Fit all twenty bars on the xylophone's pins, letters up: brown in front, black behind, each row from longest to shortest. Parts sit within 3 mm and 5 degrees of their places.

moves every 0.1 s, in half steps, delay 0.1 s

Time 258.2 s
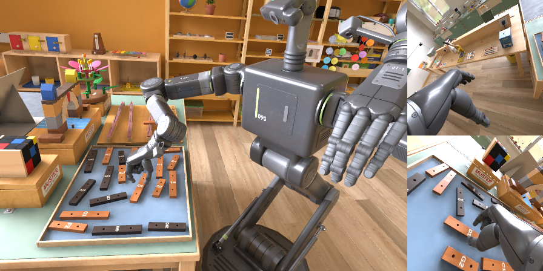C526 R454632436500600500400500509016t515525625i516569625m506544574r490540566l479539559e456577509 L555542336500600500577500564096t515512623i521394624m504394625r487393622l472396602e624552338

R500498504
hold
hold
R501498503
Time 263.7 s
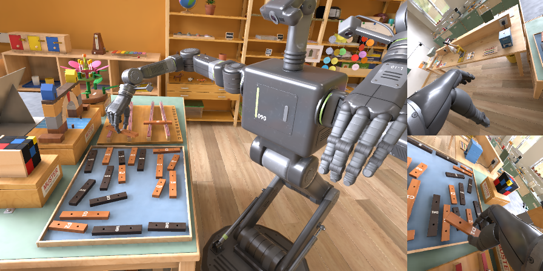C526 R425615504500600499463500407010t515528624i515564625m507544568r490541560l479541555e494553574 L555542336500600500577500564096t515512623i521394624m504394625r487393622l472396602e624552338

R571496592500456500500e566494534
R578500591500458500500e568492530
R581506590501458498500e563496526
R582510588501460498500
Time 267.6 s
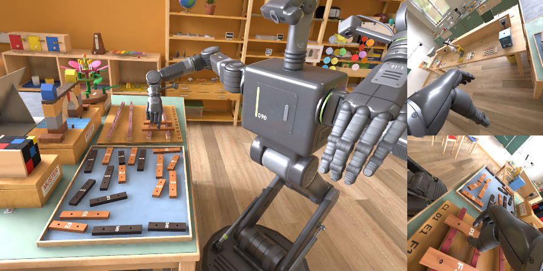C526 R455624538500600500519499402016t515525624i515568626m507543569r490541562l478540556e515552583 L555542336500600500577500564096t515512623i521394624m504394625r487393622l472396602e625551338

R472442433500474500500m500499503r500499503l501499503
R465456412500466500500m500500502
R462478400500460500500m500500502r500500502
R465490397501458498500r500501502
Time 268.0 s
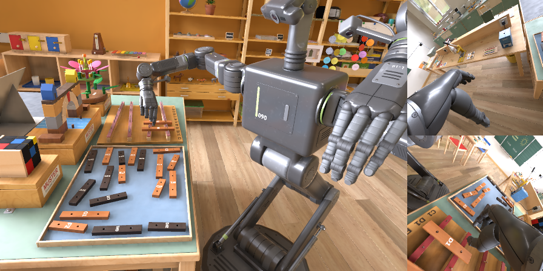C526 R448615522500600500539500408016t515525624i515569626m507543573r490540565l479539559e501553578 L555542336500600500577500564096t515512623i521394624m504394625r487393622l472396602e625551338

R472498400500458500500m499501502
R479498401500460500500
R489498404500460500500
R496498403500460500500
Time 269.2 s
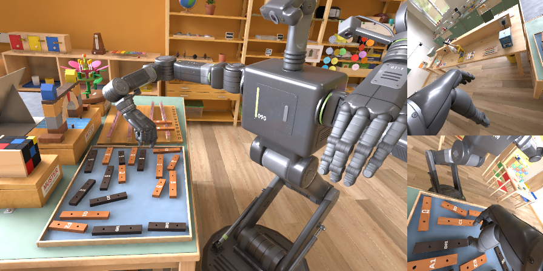C526 R457615467500600500595500469016t515525624i515569626m506543574r490540566l479539559e462559540 L555542336500600500577500564096t515512623i521394624m504394625r487393622l472396602e625551338

R582506422500458500500
R584514423500460500500
R586532426500462500500
R578548435498466499500
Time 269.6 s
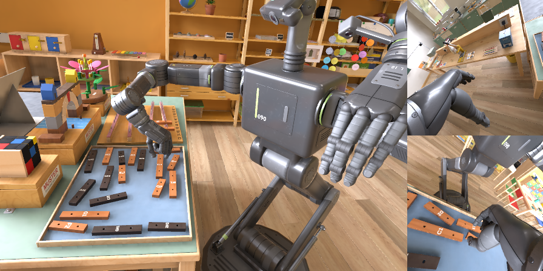C526 R473619451500600501600500497016t515525624i515569626m506543574r490540566l479539559e456562523 L555542336500600500577500564096t515512623i521394624m504394625r487393622l472396602e624552338

R561558452498474499500
R538558472498484499500
R519544489e500516478
R508530497497496501500
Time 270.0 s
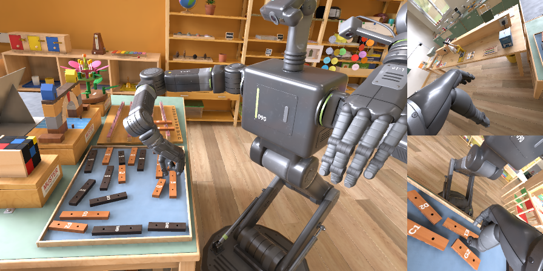C526 R482630444501600501599499510016t515525624i515569626m506543574r490540566l479539559e455568512 L555542336500600500577500564096t515512623i521394624m504394625r487393622l472396602e624552338

R502512501
R501504503500500500500
hold
hold
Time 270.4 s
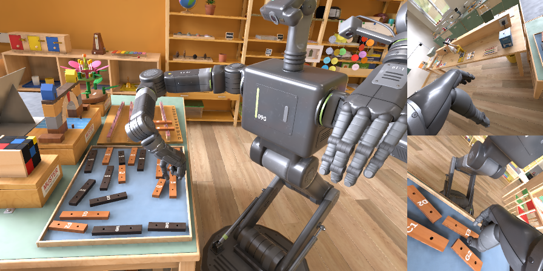C526 R482632444500600500599500510016t515525624i515569626m506543574r490540566l479539559e455568512 L555542336500600500577500564096t515512623i521394624m504394625r487393622l472396602e624552338

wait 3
R500498504
R502498505
hold
hold
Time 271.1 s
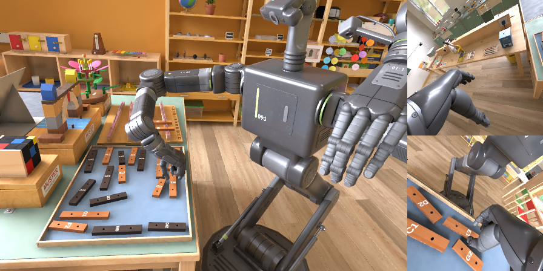C526 R482632444500600500599500510016t515525624i515569626m506543574r490540566l479539559e455568512 L555542336500600500577500564096t515512623i521394624m504394625r487393622l472396602e624552338

hold
R499512502
R501524503
R501528503
R501522503
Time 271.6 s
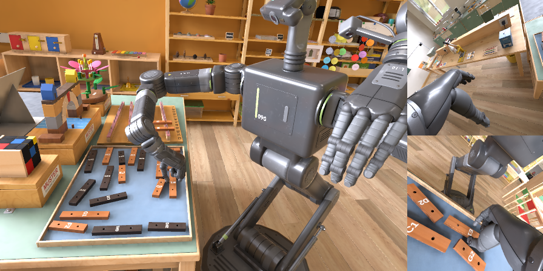C526 R482635444500600500599500510016t515525624i515569626m506543574r490540566l479539559e455570512 L555542336500600500577500564096t515512623i521394624m504394625r487393622l472396602e624552338

R499512502
hold
hold
hold
Rt500505500i500494500
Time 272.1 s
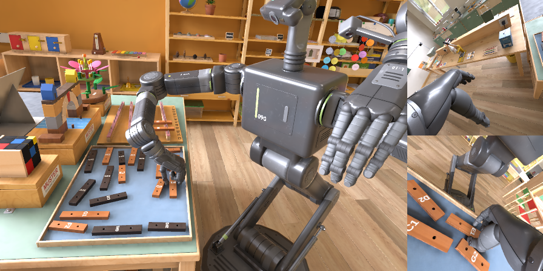C526 R482637444500600500599500510016t515525624i515569626m506543574r490540566l479539559e455571512 L555542336500600500577500564096t515512623i521394624m504394625r487393622l472396602e624552338

hold
Rt500505500i500494500
Rt501500500
Rt501504499i501494498m500500499r500500499
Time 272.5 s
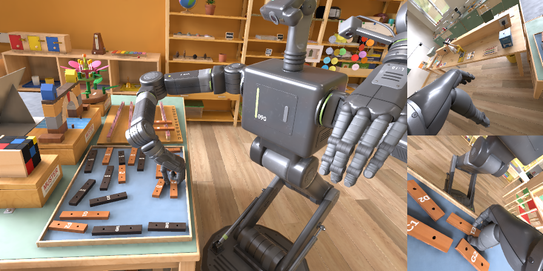C526 R482637444500600500599500510011t515528625i515565626m506543574r490540566l479539559e455571512 L555542336500600500577500564096t515512623i521394624m504394625r487393622l472396602e624552338

Rt501505499i501494498m500500497r500500497l500500498
R502492501t500507498i500493498l500500497
R502480501i500494499m500500497r500500497
R497460505m500500497r500500497l501501498
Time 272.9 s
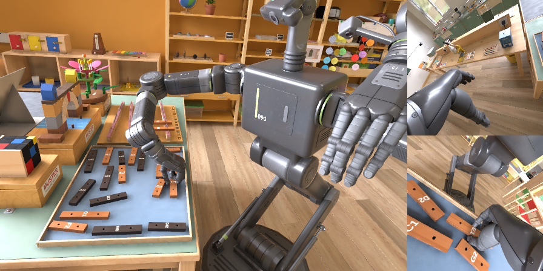C526 R482636444500600500599500510010t515529624i515563626m506544572r490540563l479539557e455570512 L555542336500600500577500564096t515512623i521394624m504394625r487393622l472396602e624552338

R488436512500504500500t500506499m500500497l500501498
R472420526500512500500e502460543
R452416546500522500500m500500498r500501498e507456568
R434430564500528500500e515462585
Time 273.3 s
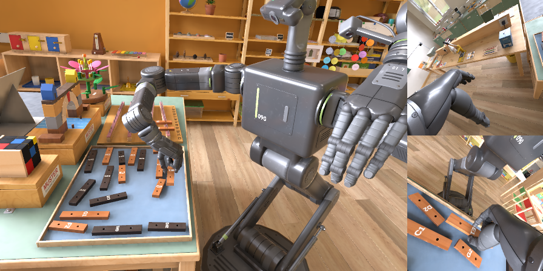C526 R477622449500600500600500503010t515528625i515563626m506544569r490540561l478540555e456563520 L555542336500600500577500564096t515512623i521394624m504394625r487393622l472396602e625551338

R423452576500534500500e523476591
R415472584500538500500e529482592
R418488587500540500500
R425496591500540500500
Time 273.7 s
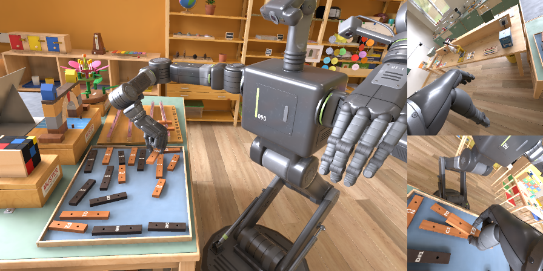C526 R461615465500600500597500478010t515528625i515563626m506544568r490541560l478540555e461560538 L555542336500600500577500564096t515512623i521394624m504394625r487393622l472396602e624552338

R430498595502542501500
R438500597502542501500
R446498598502542501500
R458498597500540500500
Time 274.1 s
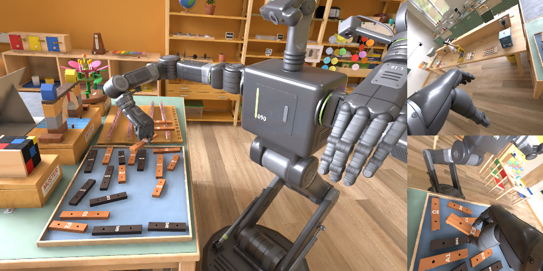C526 R448615484500600500587500451010t515528625i515563626m506544568r490541560l478540555e470559553 L555542336500600500577500564096t515512623i521394624m504394625r487393622l472396602e624552338

R467498602501542503500
R478498601501542503500
R491496602502542501500
R499496604500542500500
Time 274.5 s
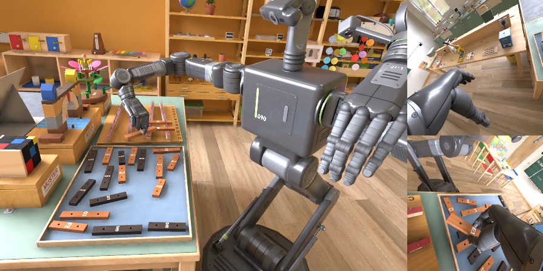C526 R443615504500600500569500427010t515528625i515563626m506544568r490541560l478540555e482556566 L555542336500600500577500564096t515512623i521394624m504394625r487393622l472396602e624552338

R509498606500540500500
R517498608500540500500e587486555
R525498610502542501500e593490551 Le504500502
R532502609502542501500e597490547
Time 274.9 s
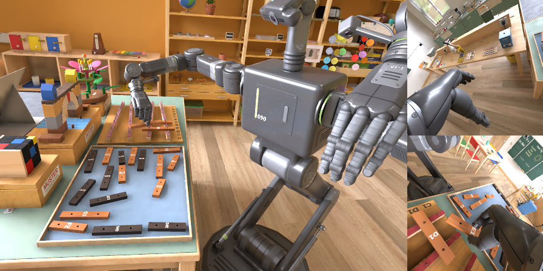C526 R445615526500600500545500411010t515528625i515563626m506544568r490541560l478540555e499554577 L555542336500600500577500564096t515512623i521394624m504394625r487393622l472396602e624552338

R537506609500542500500e595488539
R537520598501536498500
R529528578500530500500
R519532549502518501500
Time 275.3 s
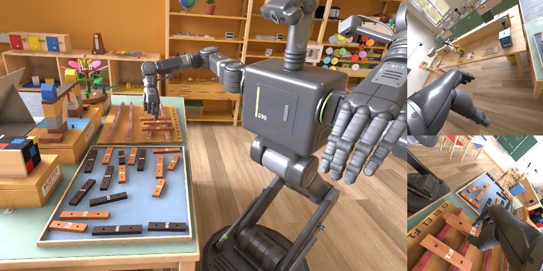C526 R452619545500600500521500402010t515528625i515563626m506544568r490541560l478540555e515552583 L555542336500600500577500564096t515512623i521394624m504394625r487393622l472396602e625551338

R508528524502510501500
R502518505
R500508500
R499500497
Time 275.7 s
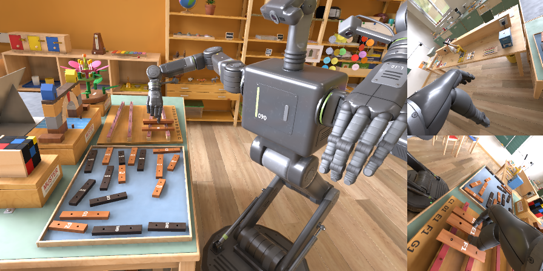C526 R453623549500600500517500401010t515528625i515563626m506544568r490541560l478540555e517552584 L555542336500600500577500564096t515512623i521394624m504394625r487393622l472396602e625551338

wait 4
R498498495
hold
hold
hold
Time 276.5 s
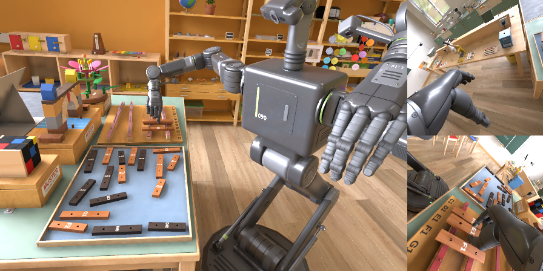C526 R453623548500600500517500401010t515528625i515563626m506544568r490541560l478540555e517552583 L555542336500600500577500564096t515512623i521394624m504394625r487393622l472396602e625551338

R502500496
R500504496
R500506496
R499508497
R501512498
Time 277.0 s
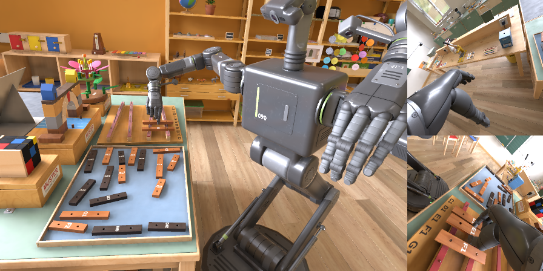C526 R453625548500600500517500401010t515528625i515563626m506544568r490541560l478540555e517552583 L555542336500600500577500564096t515512623i521394624m504394625r487393622l472396602e625551338

R501512498
R501508498
hold
hold
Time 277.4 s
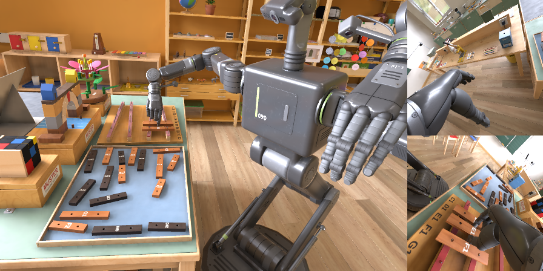C526 R453627548500600500517500401010t515528625i515563626m506544568r490541560l478540555e516553583 L555542336500600500577500564096t515512623i521394624m504394625r487393622l472396602e625551338

hold
R498506499t500503499i501497499
R498514499t500499500i500499500
Ri500501500
R501504498t500499500i499502500
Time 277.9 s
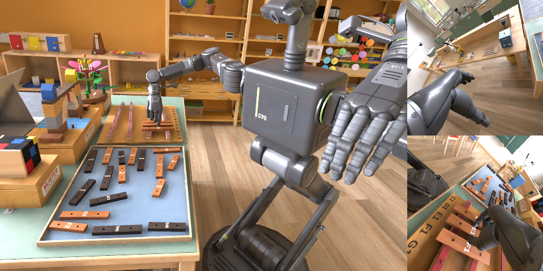C526 R453629548500600500517500401012t515527625i515564626m506544568r490541560l478540555e515553583 L555542336500600500577500564096t515512623i521394624m504394625r487393622l472396602e625551338

Rt500498500i499503500
R501498498t500497500i500503500
R501488498t500494500i500505500
R502474496i500506500
